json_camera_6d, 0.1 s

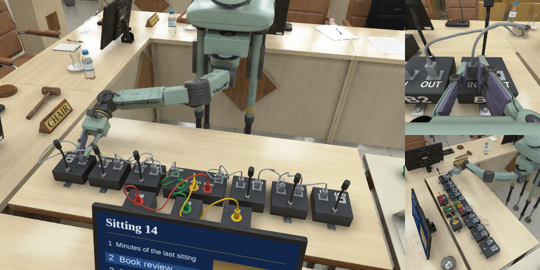R -421 62 1166, -19 80 -57, -98 -14 14, 17. Base. Camera 827, 1 -80 -60
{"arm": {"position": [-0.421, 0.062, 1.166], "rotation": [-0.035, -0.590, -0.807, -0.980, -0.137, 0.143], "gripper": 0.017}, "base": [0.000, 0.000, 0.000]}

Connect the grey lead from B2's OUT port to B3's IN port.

{"arm": {"position": [-0.422, 0.067, 1.167], "rotation": [-0.036, -0.585, -0.810, -0.980, -0.137, 0.143], "gripper": 0.000}, "base": [0.000, 0.000, 0.000]}
